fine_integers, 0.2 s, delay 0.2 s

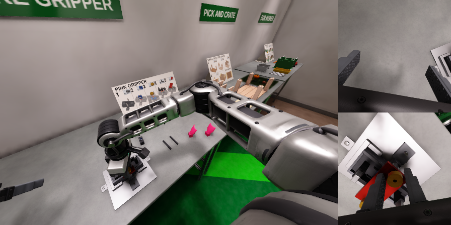R 374 18 82, 0 0 -100, -94 35 0, 32. L 410 296 176, 55 -20 -81, -34 -94 0, 110. Base. Camera 118 -37 524, 71 -34 -61, -43 -90 0
37407,1776,8233,-17938,25768,35,3150,40965,29617,17560,28468,-5041,9241,11000,0,0,0

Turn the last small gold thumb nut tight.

37421,1777,8230,-17918,25783,34,1550,40949,29624,17546,28468,-5040,9242,11000,0,1,1
